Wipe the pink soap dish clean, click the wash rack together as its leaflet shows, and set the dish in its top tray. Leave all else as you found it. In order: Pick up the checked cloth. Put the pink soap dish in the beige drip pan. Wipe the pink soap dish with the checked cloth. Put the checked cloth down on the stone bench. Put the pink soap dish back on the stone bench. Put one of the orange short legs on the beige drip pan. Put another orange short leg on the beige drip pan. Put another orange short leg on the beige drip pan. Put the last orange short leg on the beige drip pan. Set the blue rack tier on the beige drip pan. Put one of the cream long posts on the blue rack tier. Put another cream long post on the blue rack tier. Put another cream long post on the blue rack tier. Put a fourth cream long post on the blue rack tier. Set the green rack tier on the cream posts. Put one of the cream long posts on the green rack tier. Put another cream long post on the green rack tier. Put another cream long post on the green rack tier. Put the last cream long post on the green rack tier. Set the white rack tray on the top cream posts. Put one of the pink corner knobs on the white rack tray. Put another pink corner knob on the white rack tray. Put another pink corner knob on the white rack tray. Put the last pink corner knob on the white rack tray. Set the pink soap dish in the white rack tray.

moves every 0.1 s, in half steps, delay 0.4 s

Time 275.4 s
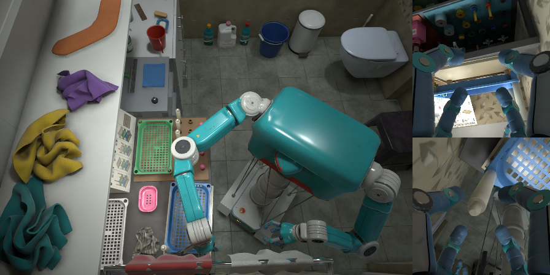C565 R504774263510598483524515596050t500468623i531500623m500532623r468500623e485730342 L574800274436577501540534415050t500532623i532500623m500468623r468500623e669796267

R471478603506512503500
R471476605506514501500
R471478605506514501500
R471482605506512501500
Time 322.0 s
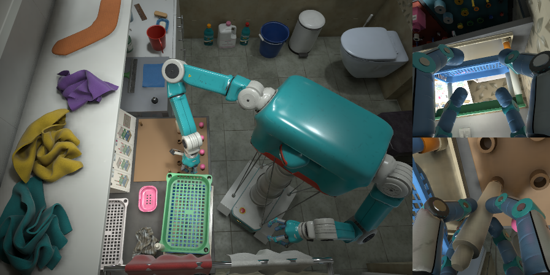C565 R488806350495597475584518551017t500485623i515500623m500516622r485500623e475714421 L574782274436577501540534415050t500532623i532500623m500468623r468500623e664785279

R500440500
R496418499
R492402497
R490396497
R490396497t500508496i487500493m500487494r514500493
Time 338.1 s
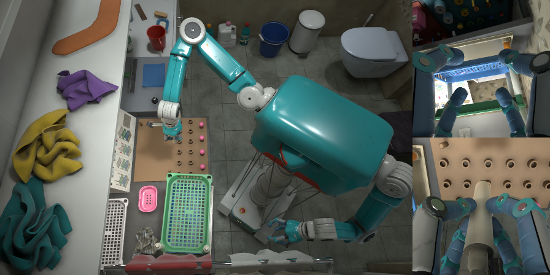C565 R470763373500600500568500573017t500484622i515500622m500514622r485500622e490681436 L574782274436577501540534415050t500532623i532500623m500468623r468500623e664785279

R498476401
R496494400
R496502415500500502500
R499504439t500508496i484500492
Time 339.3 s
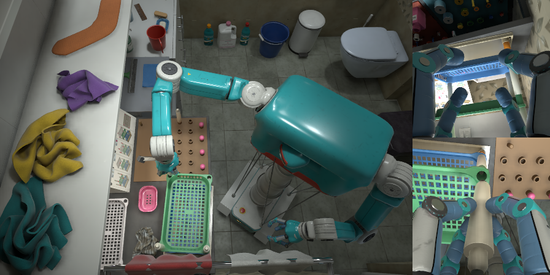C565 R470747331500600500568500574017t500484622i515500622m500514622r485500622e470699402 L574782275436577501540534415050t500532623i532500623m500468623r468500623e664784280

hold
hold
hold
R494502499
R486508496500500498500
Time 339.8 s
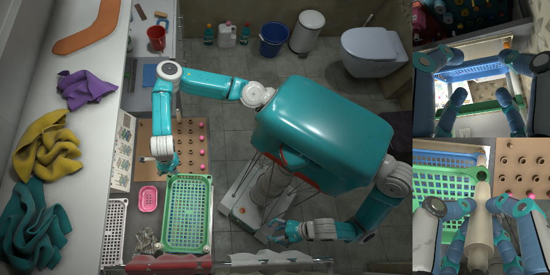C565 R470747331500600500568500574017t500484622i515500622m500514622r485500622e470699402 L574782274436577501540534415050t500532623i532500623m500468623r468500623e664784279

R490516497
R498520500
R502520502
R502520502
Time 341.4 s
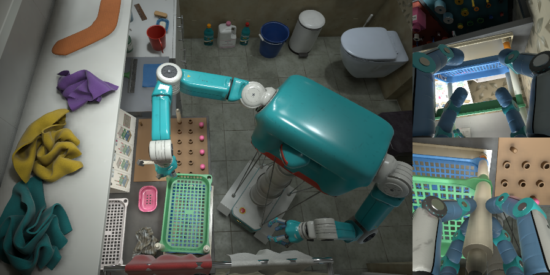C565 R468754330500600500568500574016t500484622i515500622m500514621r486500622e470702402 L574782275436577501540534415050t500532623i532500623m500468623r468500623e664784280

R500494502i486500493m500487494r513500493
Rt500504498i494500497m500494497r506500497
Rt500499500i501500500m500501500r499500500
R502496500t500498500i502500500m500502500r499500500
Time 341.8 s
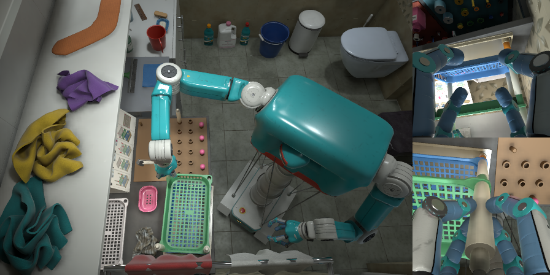C565 R468754330500600500568500574017t500484622i516500622m500514622r486500622e470702402 L574782274436577501540534415050t500532623i532500623m500468623r468500623e664784279

Rt500497500i503500500m500503500r498500500
Rt500496500i503500500m500503500r497500500
Rt500490500i510500500m500510500r489500500
Rt500488501i512500501m500513501r486500501
hold
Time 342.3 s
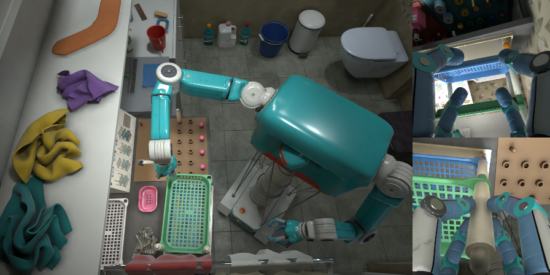C565 R468753330500600500568500574020t500483622i517500623m500516622r484500622e470702402 L574782274436577501540534415050t500532623i532500623m500468623r468500623e664784279

Ri506500500
R502486502t500498500i503500500m500504500
R502460502m500502500r498500500
R501432506
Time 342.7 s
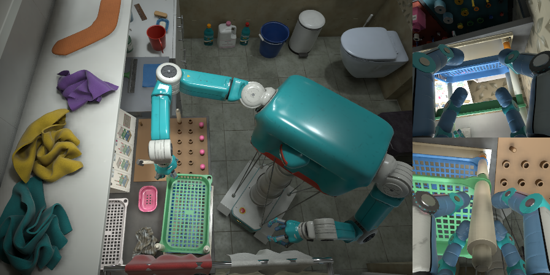C565 R468753330500600500568500574033t500476622i523500623m500522622r478500622e470702402 L574782274436577501540534415050t500532623i532500623m500468623r468500623e664784279

R502412512
R507420535
R512454570
R514490597
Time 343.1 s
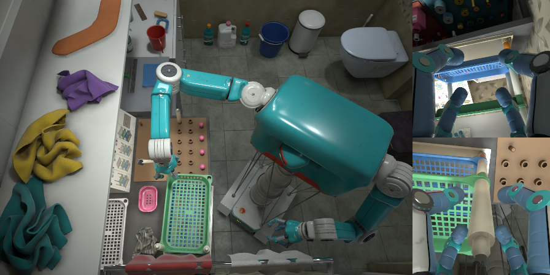C565 R468750330500600500568500574049t500469623i531500623m500531623r469500623e470700402 L574782274436577501540534415050t500532623i532500623m500468623r468500623e664784279

R513514603
R510534598
R505552588
R500564581
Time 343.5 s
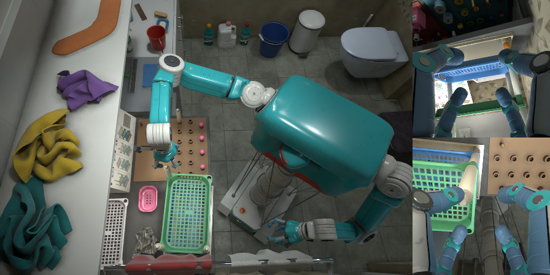C565 R469735335500600500568500574049t500468623i531500623m500531623r468500623e473694409 L574782274436577501540534415050t500532623i532500623m500468623r468500623e664784279

R499568579
R499568577
R499568577e540476530
R497570576
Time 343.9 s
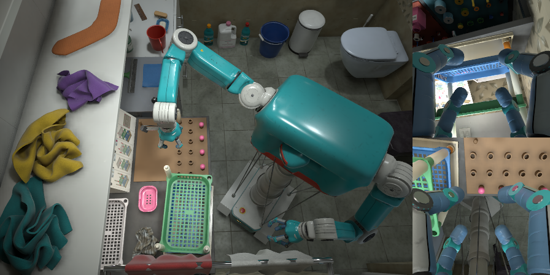C565 R471742359500600500568500573049t500468623i531500623m500531623r468500623e484685430 L574782274436577501540534415050t500532623i532500623m500468623r468500623e664784279

R497568576
R499568579
R498564581
R500558585
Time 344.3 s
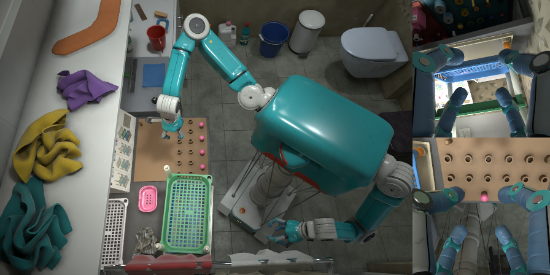C565 R471758376500600500568500573049t500468623i531500623m500531623r468500623e495678440 L574781274436577501540534415050t500532623i532500623m500468623r468500623e664784280

R499552591
R499546593
R498542595
R500534587
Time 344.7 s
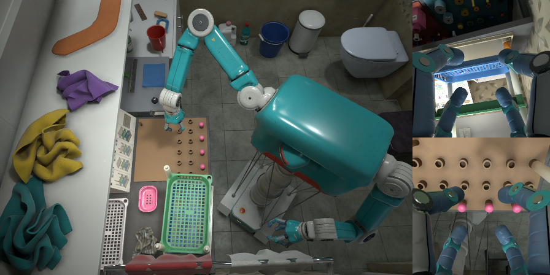C565 R471771391500600499568500573049t500468623i531500623m500531623r468500623e500674442 L574782274436577501540534415050t500532623i532500623m500468623r468500623e665784280

R500526571e507506509
R499514546
R501504520
hold
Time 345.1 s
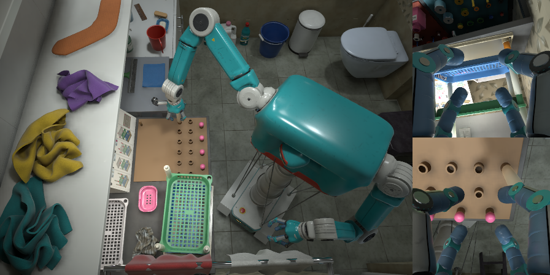C565 R471783414500600500568500573049t500468623i531500623m500531623r468500623e503672443 L574782275436577501540534415050t500532623i532500623m500468623r468500623e665784280

R500498500
hold
hold
R502518498t500507500i492500500m500493500r508500500
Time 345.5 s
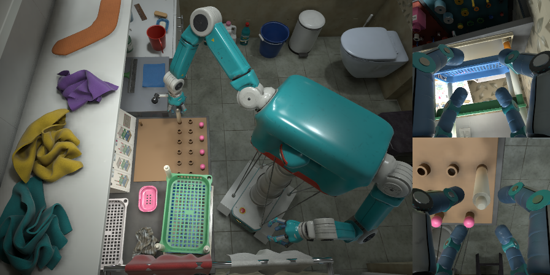C565 R471787425500600500568501573049t500468623i531500623m500531623r468500623e504673444 L574782275436577501540534415050t500532623i532500623m500468623r468500623e664784279

R503540496t500512500i488500500m500488500r512500500
R500562498t500512500i488500500m500488500r512500500
R500572500t500512500i487500500m500488500r513500500
R500560500t500502499i496500499m500497499r504500499
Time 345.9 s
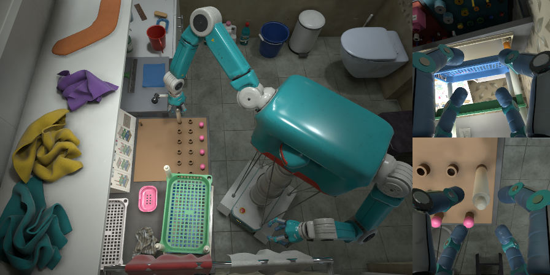C565 R471787425500600500568500573049t500468623i531500623m500531623r468500623e504673444 L574782275436577501540534415050t500532623i532500623m500468623r468500623e664784279

R500540500t500506498i490500496m500491497r510500496
R502518500t500502500i498500499m500497500r503500499
R500504500t500505499i493500498m500494498r507500498
Rt500508496i487500494m500488494r513500494
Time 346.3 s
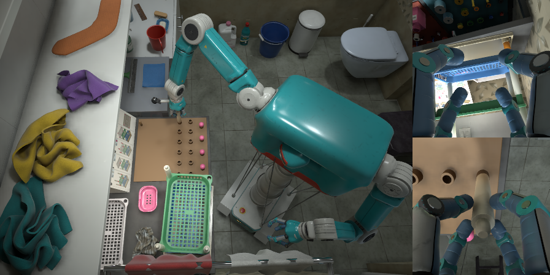C565 R471800425500600500568500573024t500482623i519500624m500520623r480500624e495680441 L574782274436577501540534415050t500532623i532500623m500468623r468500623e664784280

Rt500511494i482500491m500484491r517500491
Rr516500492
hold
hold
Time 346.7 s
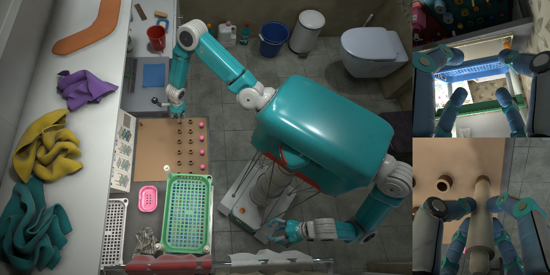C565 R471805425500600500568500573019t500484623i516500623m500517623r484500623e492684440 L574782274436577501540534415050t500532623i532500623m500468623r468500623e664784280

R502472500
R501444492
R502438460
R503446424
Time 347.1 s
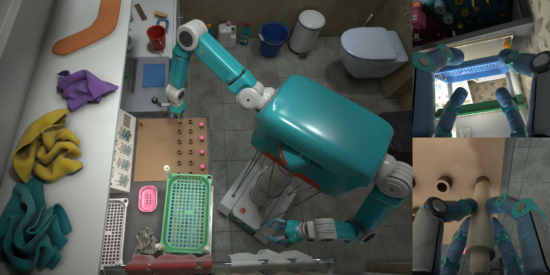C565 R471805425500600500568500573017t500485622i515500622m500516622r485500622e492684440 L574782274436577501540534415050t500532623i532500623m500468623r468500623e664784280

R500456405
R500462399
R508458402
R513450407
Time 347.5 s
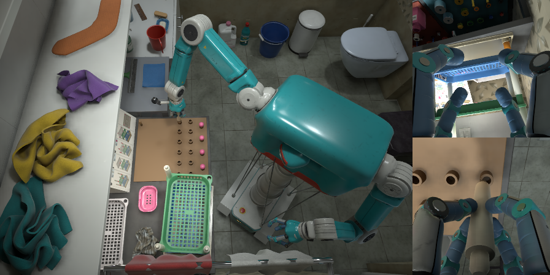C565 R471797421500600500568500573017t500485622i515500622m500516622r485500622e496679441 L574781275436577501540534415050t500532623i532500623m500468623r468500623e664784279

R519442412500498500500
R524434421
R529428427
R532424430
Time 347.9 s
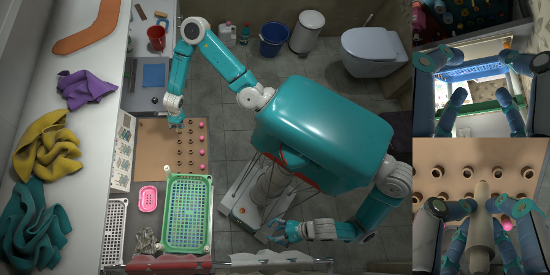C565 R471788399500600500568500573017t500485622i515500622m500516622r485500622e495680440 L574782274436577501540534415050t500532623i532500623m500468623r468500623e664784279

R534422432
R532422432
R532424432
R534426432
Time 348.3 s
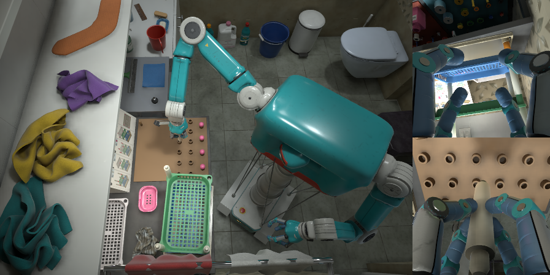C565 R476775381500600500567500574017t500485622i515500622m500516622r485500622e493681438 L574782274436577501540534415050t500532623i532500623m500468623r468500623e664784280

R541432427
R549444424e448528426
R558462420
R564478418
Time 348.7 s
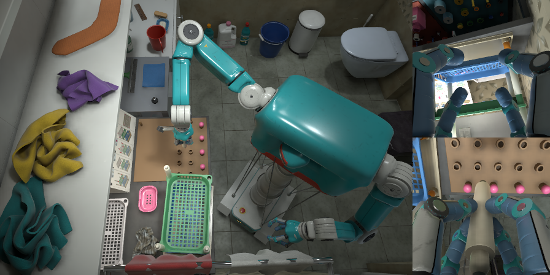C565 R483758365500600500567500574017t500485622i515500622m500516622r485500622e488683434 L574782274436577501540534415050t500532623i532500623m500468623r468500623e664784280

R570492419
R569502425498502500500
R560504438
R545502454
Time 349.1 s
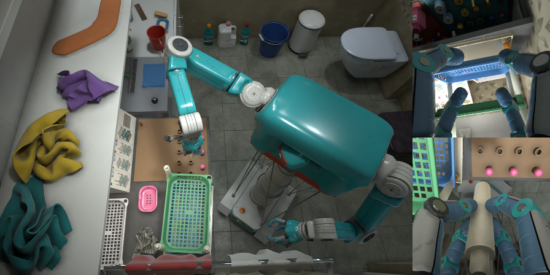C565 R492747351500600500567500574017t500485622i515500622m500516622r485500622e477690418 L574782275436577501540534415050t500532623i532500623m500468623r468500623e664785279

R526500477
R509498495
hold
hold
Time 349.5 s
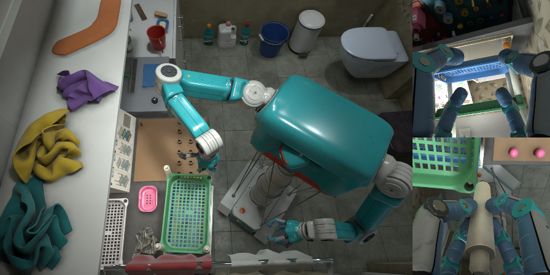C565 R508746332501600500568500574017t500485622i515500622m500516622r485500622e470696394 L574782274436577501540534415050t500532623i532500623m500468623r468500623e664785279

R494502497500498502500
R491506493
R493514495500500502500
R498520500
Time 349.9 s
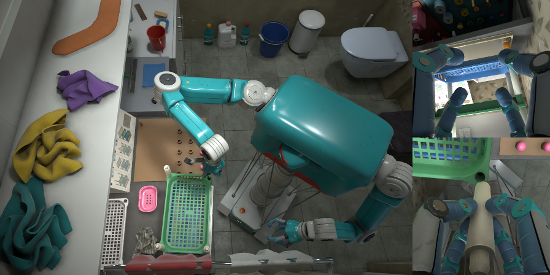C565 R511747329501600500568500574017t500485622i515500622m500516622r485500622e470697388 L574782275436577501540534415050t500532623i532500623m500468623r468500623e664785279

R502522500
R500520500
R500520500i484501492m501486493r516501492
R502522502
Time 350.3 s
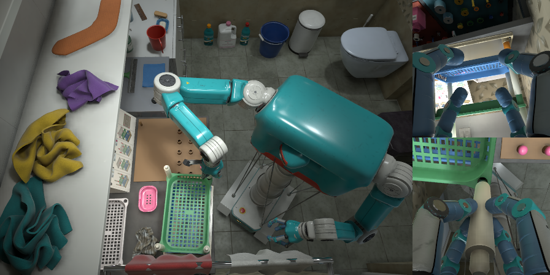C565 R509749328499600500567501574017t500485622i515500622m500516622r485500622e470698388 L574782274436577501540534415050t500532623i532500623m500468623r468500623e664785279

R502518502
R500518502
hold
hold
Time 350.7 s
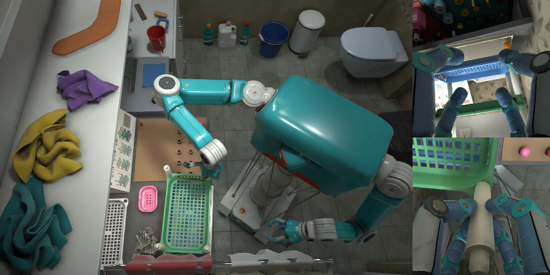C565 R509754328499600500567501574017t500485622i515500622m500515622r485500622e469701388 L574782274436577501540534415050t500532623i532500623m500468623r468500623e664785279

R500504502
R500494502e502490498
R500494502
hold
hold
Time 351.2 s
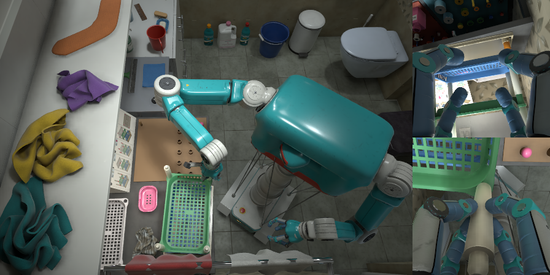C565 R509754328499600499567502574016t500486622i515500622m500515622r485500622e469701388 L574782275436577501540534415050t500532623i532500623m500468623r468500623e664785279

Rt500506497i490500495m500491496r510500496
R500494500t500501499i498500499m500498499r502500499
Rt500499500i501500500m500501500r499500500
Rt500498500i502500500m500502500r498500500
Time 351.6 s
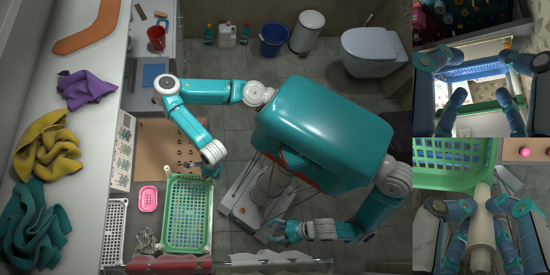C565 R509754328499600500567501574017t500485622i515500623m500516622r485500622e469700388 L574782274436577501540534415050t500532623i532500623m500468623r468500623e664785279

Rt500497500i503500500m500503500r497500500
Rt500494500i507500500m500506500r493500500
Rt500487500i514500500m500514500r486500500
Rt500488500i512500500m500512500
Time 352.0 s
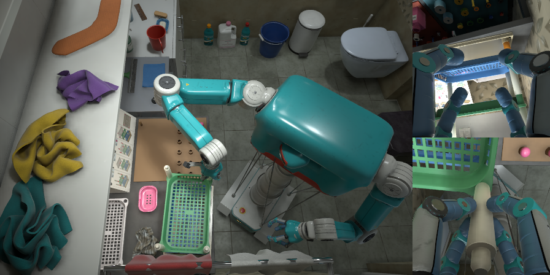C565 R509753328499600500567501574019t500484622i517500623m500517623r484500623e469699388 L574782274436577501540534415050t500532623i532500623m500468623r468500623e664784279

hold
R502496502t500498500i502500500m500502500r498500500
R502476502t500500501
R502448502
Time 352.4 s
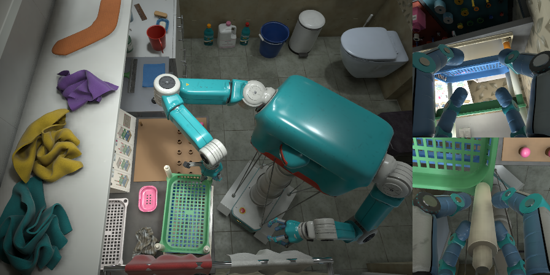C565 R509753328499600500567501574038t500474623i526500623m500526623r475500623e469699388 L574782274436577501540534415050t500532623i532500623m500468623r468500623e664784279

R495424505
R486412512495500503500
R463426531487498508500
R438452550480496511500
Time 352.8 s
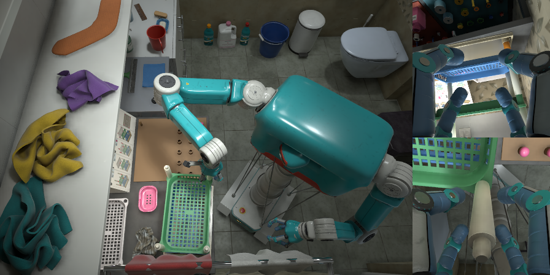C565 R509750328499600500567501574047t500470623i530500623m500530623r470500623e470699388 L574782274436577501540534415050t500532623i532500623m500468623r468500623e664785279

R424468562476496513500
R422472562474496514500
R423484560473496516500
R423498558476496515500
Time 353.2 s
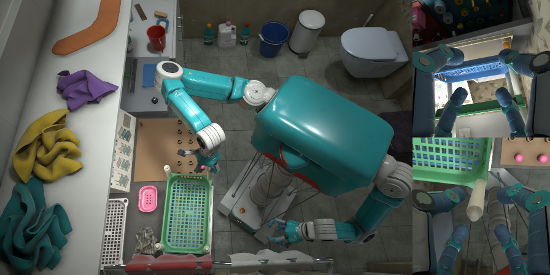C565 R503734332495600493566509574047t500470623i530500623m500530623r471500623e471691395 L574782274436577501540534415050t500532623i532500623m500468623r468500623e664784279

R425520556476496513500
R428542552476496513500e588470579
R430552551478496515500e573482557
R433552547478496515500
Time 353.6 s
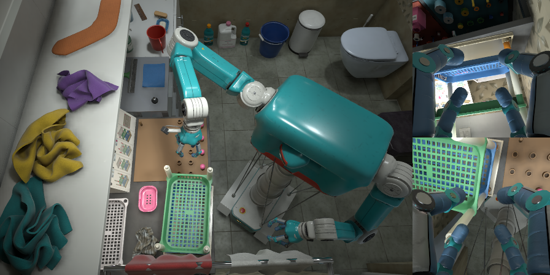C565 R485730345485595473562530572047t500470623i530500623m500530623r471500623e483684427 L574782274436577501540534415050t500532623i532500623m500468623r468500623e664784279

R441544542480496511500
R455532534485496508500
R473518520491498505500
R491504507495500503500
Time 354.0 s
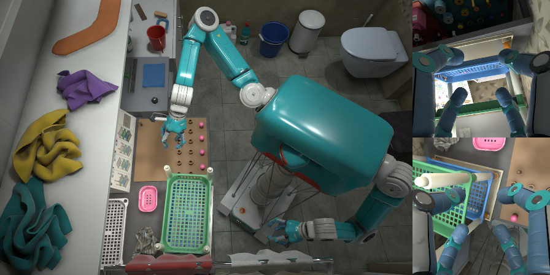C565 R469739356477587456556549567047t500470623i530500623m500530623r471500623e502677445 L574782275436577501540534415050t500532623i532500623m500468623r468500623e664784279

R500498500
hold
hold
R500502500 L500502500
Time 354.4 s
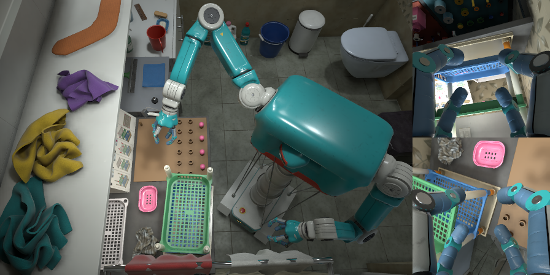C565 R461745362473581448552558563047t500470623i530500623m500530623r471500623e507676449 L574782275436577501540534415050t500532623i532500623m500468623r468500623e664785279

R500510500e499502494 L500510500e499514506
R500522500e501508490 L502522500e497528508
R500532500e503520490 L502532500e497540506
R502538500e501526490 L500540500e499544506
R502548500e498526488 L500548502e503546508
